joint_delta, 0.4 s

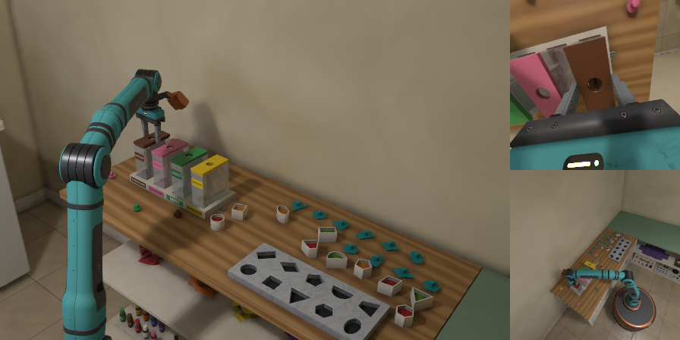R joints -51 13 77 0 90 30, 522 561 178, -1 0 -100, -35 94 0, 57. Base. Camera -104 -1220 1103, 45 74 -50, 86 -51 2

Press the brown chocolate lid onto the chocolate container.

R500499524500477505490 B500500500
